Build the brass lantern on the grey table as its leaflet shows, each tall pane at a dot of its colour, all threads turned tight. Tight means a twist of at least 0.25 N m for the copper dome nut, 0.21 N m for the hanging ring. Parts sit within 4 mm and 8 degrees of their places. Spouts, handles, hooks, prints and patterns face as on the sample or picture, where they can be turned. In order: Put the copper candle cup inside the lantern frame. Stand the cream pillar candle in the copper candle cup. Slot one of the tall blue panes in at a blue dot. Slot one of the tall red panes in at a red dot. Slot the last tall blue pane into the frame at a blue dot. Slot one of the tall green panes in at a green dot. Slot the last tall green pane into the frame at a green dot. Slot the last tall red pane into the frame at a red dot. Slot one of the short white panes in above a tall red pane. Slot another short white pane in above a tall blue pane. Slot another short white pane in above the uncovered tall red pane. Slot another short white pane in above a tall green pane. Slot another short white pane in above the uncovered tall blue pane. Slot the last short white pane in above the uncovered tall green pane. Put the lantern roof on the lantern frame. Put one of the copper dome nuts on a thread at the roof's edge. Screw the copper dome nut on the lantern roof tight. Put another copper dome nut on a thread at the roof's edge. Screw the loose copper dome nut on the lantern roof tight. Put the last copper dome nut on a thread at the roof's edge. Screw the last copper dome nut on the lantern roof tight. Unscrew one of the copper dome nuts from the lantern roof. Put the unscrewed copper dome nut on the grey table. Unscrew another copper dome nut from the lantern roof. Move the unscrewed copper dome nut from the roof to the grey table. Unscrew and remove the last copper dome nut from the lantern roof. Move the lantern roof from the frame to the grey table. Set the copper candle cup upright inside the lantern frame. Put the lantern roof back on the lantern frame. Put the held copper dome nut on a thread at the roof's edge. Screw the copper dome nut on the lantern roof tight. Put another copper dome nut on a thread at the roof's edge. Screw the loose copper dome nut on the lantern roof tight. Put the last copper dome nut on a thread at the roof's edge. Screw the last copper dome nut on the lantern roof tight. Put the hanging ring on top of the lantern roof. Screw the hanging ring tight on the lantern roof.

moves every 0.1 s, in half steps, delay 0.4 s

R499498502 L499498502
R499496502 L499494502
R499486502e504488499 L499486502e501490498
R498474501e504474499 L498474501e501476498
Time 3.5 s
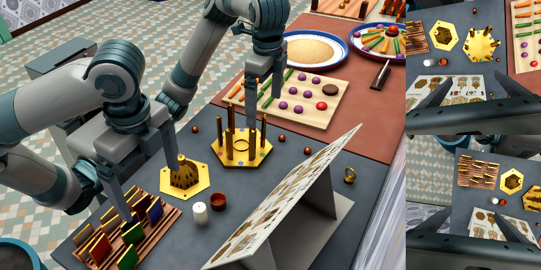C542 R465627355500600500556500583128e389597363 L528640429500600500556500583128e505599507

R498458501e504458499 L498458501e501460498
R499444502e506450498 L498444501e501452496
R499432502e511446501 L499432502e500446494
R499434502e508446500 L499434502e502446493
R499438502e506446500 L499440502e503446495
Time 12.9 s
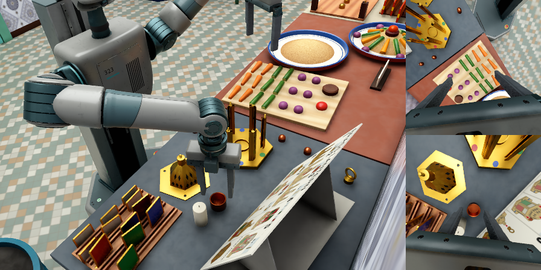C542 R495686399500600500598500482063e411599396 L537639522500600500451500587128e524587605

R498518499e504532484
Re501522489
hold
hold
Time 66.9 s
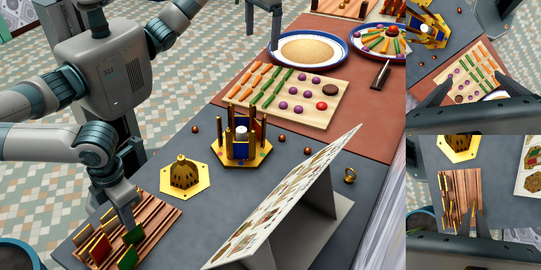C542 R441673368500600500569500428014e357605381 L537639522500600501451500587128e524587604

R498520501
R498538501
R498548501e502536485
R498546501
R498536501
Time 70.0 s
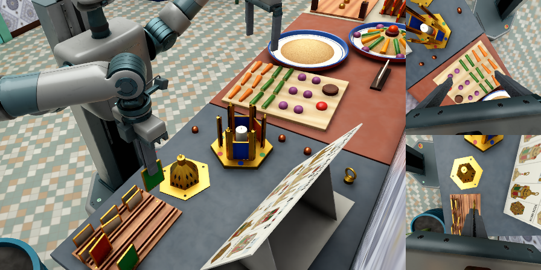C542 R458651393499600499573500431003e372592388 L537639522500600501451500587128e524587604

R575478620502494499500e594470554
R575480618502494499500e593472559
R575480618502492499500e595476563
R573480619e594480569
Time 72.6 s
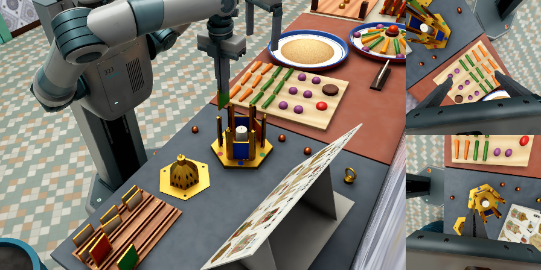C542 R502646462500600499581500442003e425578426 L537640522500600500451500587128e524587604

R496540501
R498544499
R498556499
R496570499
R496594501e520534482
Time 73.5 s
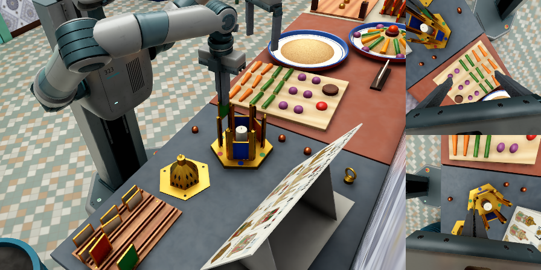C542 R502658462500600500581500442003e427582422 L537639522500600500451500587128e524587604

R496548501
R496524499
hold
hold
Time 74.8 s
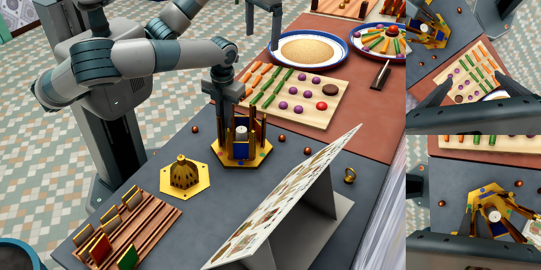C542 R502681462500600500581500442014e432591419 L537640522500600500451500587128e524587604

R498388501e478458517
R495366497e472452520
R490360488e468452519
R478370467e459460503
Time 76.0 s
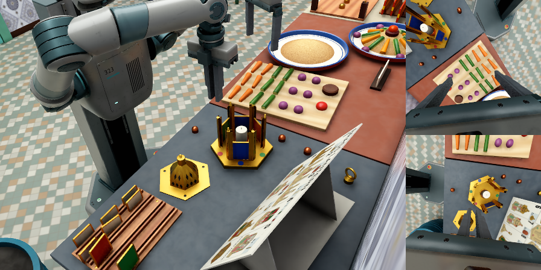C542 R495644450500600500582500442014e416578416 L537639522500600500451500587128e524587604

R428530379499496502500
R428530379
R428530377498496501500e425544446
R428530377500496500500e422542451
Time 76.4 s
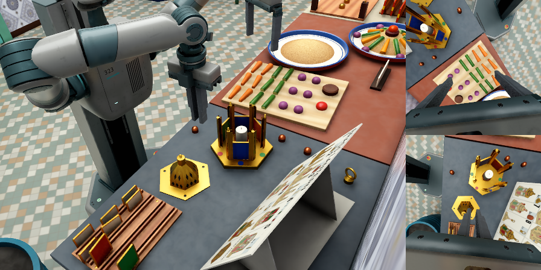C542 R484647429501600501583500444014e402582403 L537640522500600500451500587128e524587605

R428528377500496500500
R428528379
R428528379498498501500
R428530379498496501500e437544470
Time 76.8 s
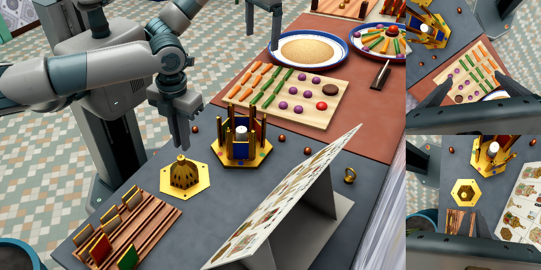C542 R473653409500600501584500446014e389589393 L537640522500600500451500587128e524587605

R428528379e441540475
R428530379498496501500e446540478
R431532380e453540480
R432540384498496501500e459544480
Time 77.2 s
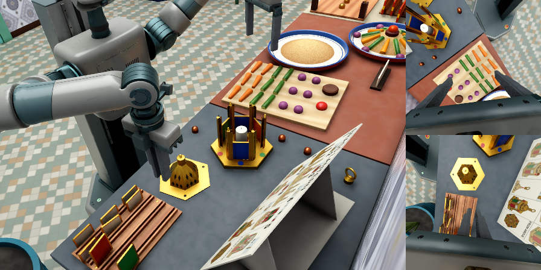C542 R461658389500600501585500447014e376597386 L537639522500600500451500587128e524587605

R437546393e465546481
R452548418e475538484
R468546447e486532487
R485532475e496518493
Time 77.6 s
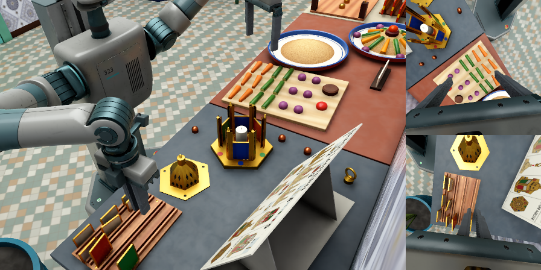C542 R450663368500600501586500449014e366604382 L537639522500600500451500587128e524587605

Re501508498
hold
hold
hold
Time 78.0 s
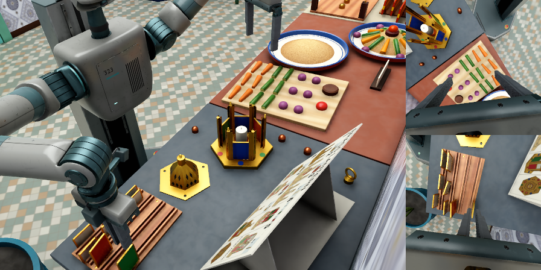C542 R441672353500600501587500450014e360611379 L537639522500600501451500587128e524587605

hold
hold
hold
R501498504
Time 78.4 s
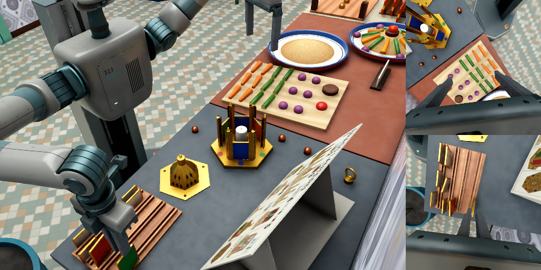C542 R441673352500600500587500450014e360611379 L537639522500600501451500587128e524587605

hold
R501498504
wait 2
R499508502
R498520501
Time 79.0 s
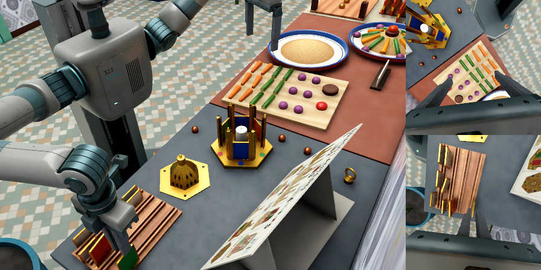C542 R441673352500600500587500450014e360611379 L537639522500600501451500587128e524587604

R496538501
R496548501
R498546501
R500536500
R498522501
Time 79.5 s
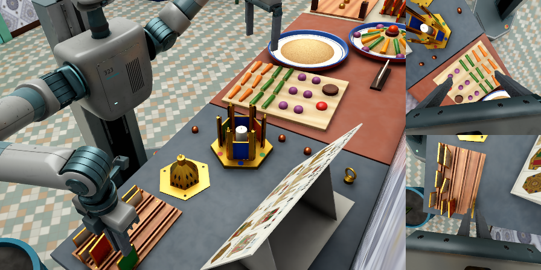C542 R441676352500600500587500450014e360612378 L537639522500600501451500587128e524587604

R499510502
hold
hold
hold
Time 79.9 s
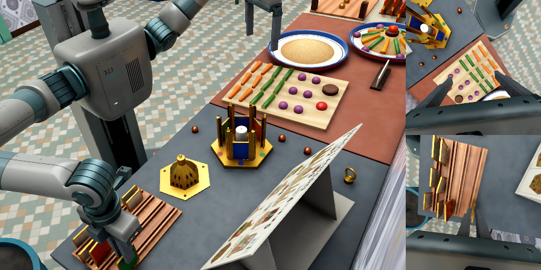C542 R441683352500600500587500450014e359615377 L537639522500600501451500587128e524587604

R499498502500500500486
hold
hold
hold
hold
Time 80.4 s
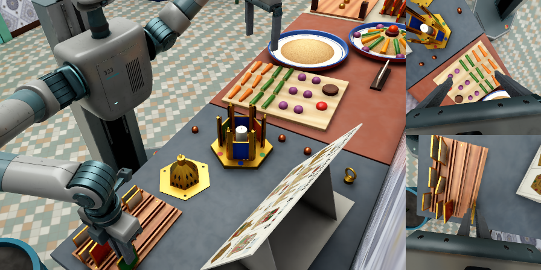C542 R441683352500600500587500450014e359616377 L537639522500600501451500587128e524587605

hold
R498478501
R498454501
R500414500e511464511
R501386504e519448517
R516374518
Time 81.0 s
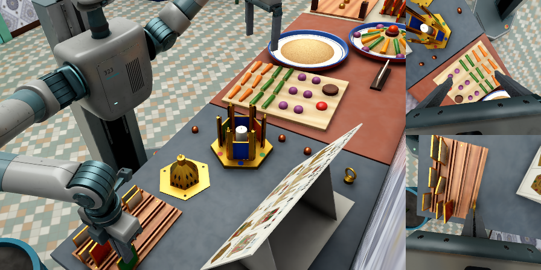C542 R441683352500600500587500450003e359616377 L537639522500600501451500587128e524587604

R532380539
R557404563
R575432583500502500500
R590456597e577458524
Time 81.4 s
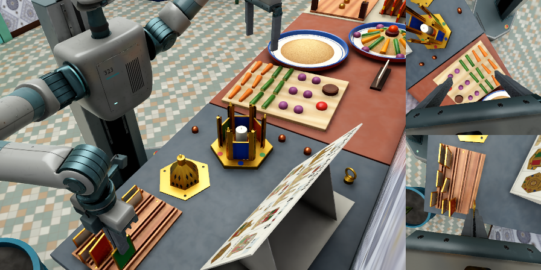C542 R441670352500600500587500450003e360611379 L537639522500600501451500587128e524587605

R594470604500504500500e582462527
R596476606e587464529
R596480606502504499500e590468531
R596482606e593470534
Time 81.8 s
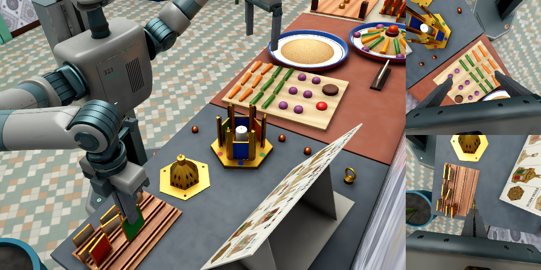C542 R450655362500600500587500450003e367602382 L537639522500600501451500587128e524587604

R596482606502504499500
R596482606
R596482606499504498500
R596482606499504498500
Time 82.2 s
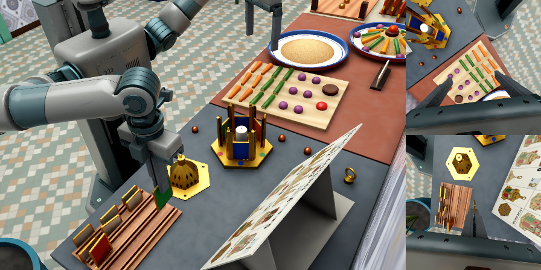C542 R466651379499600500586500448003e381596387 L537639522500600501451500587128e524587604

R596482604e600480561
R596480606499504498500
R596480604
R596480606499504498500
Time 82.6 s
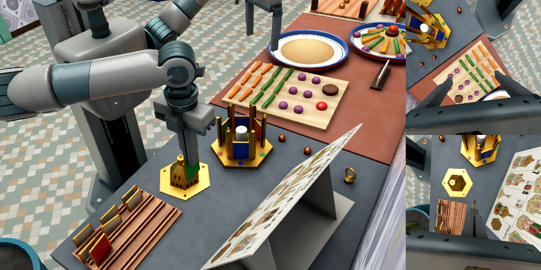C542 R483648396499600500584501446003e396591394 L537640522500600501451500587128e524587605

R596482604
R596482604502504499500e602504590
R594484604e602506598
R593490603499504498500
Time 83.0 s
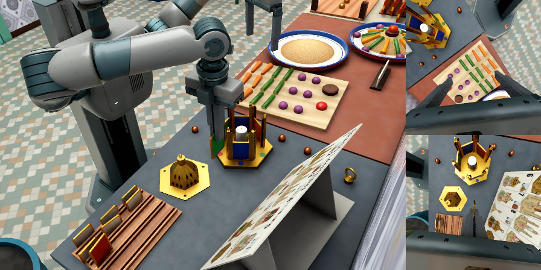C542 R499645414500600500583500445003e413588404 L537640522500600501451500587128e524587605

R588496598499504498500
R570510578
R548518553
R524518526
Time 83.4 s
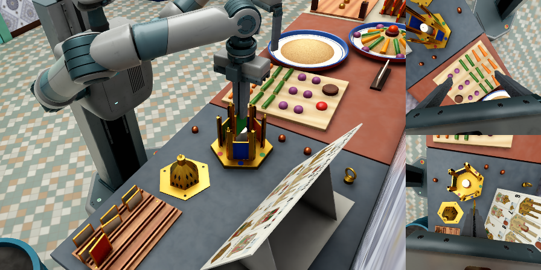C542 R515643431499600501582501443003e430588419 L537640522500600501451500587128e524587605

R507510510
hold
hold
hold
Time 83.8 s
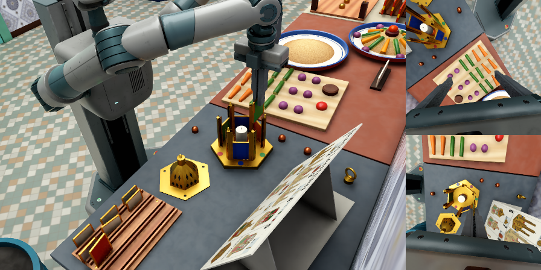C542 R527645444500600500581500442003e443591433 L538640522500600500451500587128e524587604

hold
hold
hold
R495498497
hold
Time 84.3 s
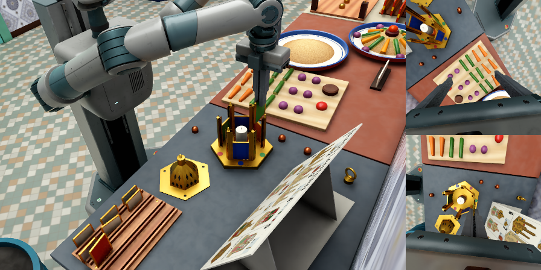C542 R528646444500600500581500442003e444592433 L537640522500600500451500587128e524587604

hold
R496498499
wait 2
R496512501
R494524502
R494536502
R494538502
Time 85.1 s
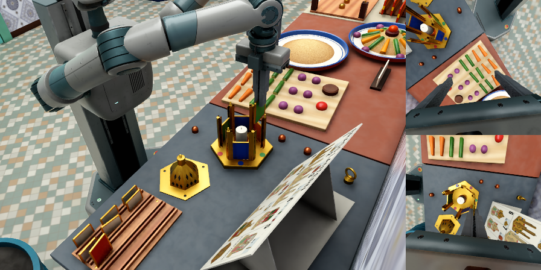C542 R528646444500600500581500442003e444592433 L537640522500600500451500587128e524587604

R496540501
R496546501
R498564499
R498582499
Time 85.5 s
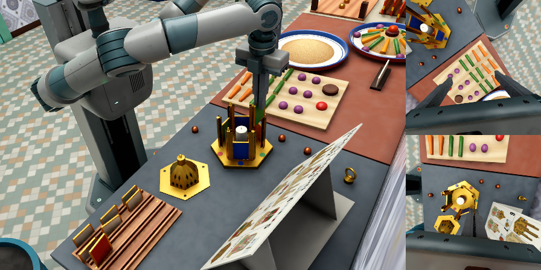C542 R527649444500600500581500442003e443593432 L537640522500600500451500587128e524587604

R498598499e508536477
R496604501
R496590501
R496572501
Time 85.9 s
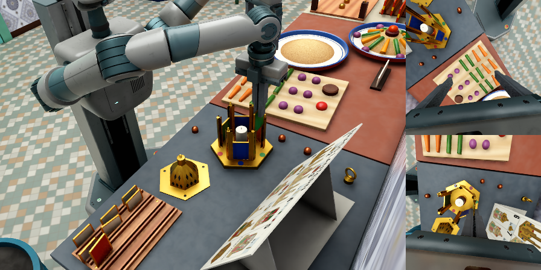C542 R527659444500600500581500442003e443597427 L537639522500600500451500587128e524587604

R496550499
R496534499
R496520499
hold
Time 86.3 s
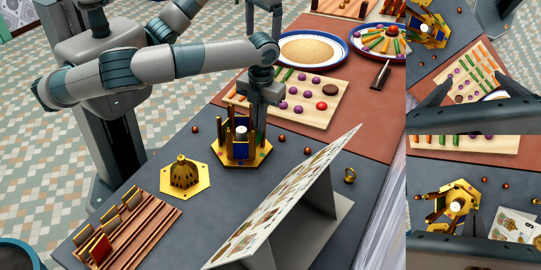C542 R527673444500600500581500442003e444601424 L537640522500600500451500587128e524587604

R498500501
hold
hold
hold
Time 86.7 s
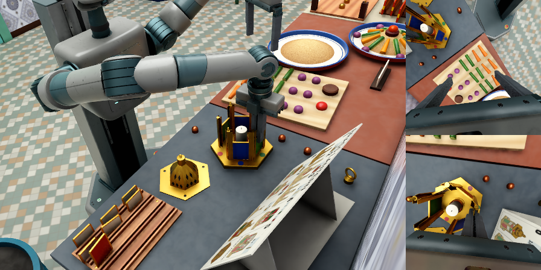C542 R527681444500600500581500442003e445604423 L537640522500600500451500587128e524587605

hold
R498498499500500500511
hold
hold
R496498501
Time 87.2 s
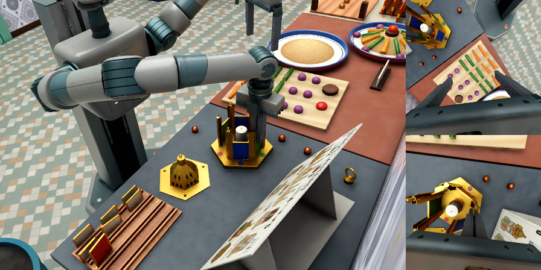C542 R527681444500600500581500442003e445604423 L537640522500600500451500587128e524587604

R496488501
R496470501
R498438501
R498406501499500498500
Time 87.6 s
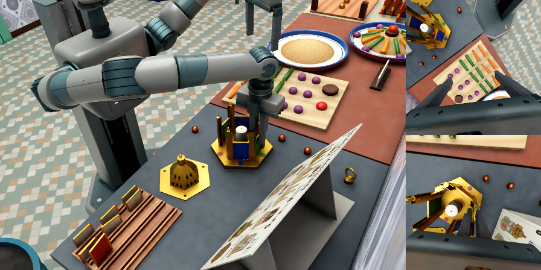C542 R527681444500600500581500442014e445604423 L537640522500600500451500587128e524587604

R496380499
R491368496
R477372484e481450522
R453386465500498500500
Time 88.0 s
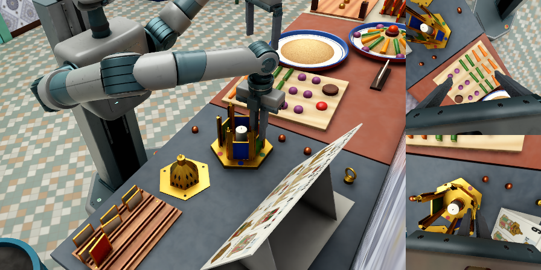C542 R527676444500600500581500442014e445603423 L537640522500600500451500587128e524587604

R428416443
R407450427500496500500
R396482417500496500500
R391504414501494502500e401490414
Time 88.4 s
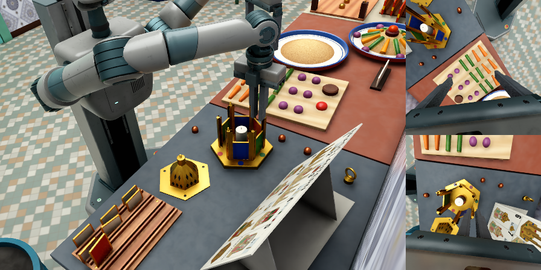C542 R526655443500600500581500442014e442595427 L537640522500600500451500587128e524587605

R391516414e399498416
R389522415501496502500e399504421
R389522415500496500500e397510423
R389522415500494500500e396516427
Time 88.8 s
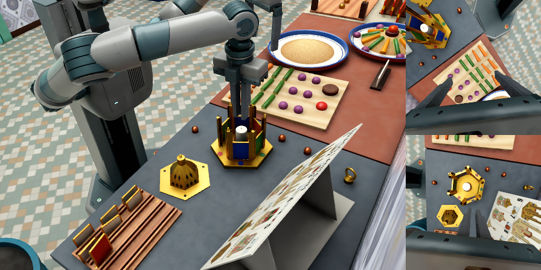C542 R511647431501600500583499444014e429588418 L537639522500600500451500587128e524587604

R391522414e398520433
R391524414501496502500e400524439
R391524416501496502500e399526445
R391522414501494502500e397530450
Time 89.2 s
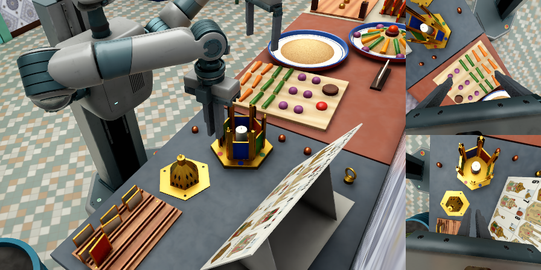C542 R494650417501600500584499446014e411587404 L537640522500600500451500587128e524587605

R391522414e396532455
R391522414500496500500e397536458
R391522416500496500500e398538462
R391522416500494500500e400542468
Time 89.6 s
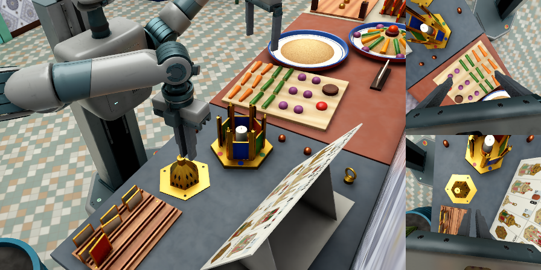C542 R474655401501600500586500448014e389592391 L537640522500600500451500587128e524587605

R391522414e401542474
R391524414499496502500e405544479
R391524416499496502500e408546482
R391524416499494502500e411548486
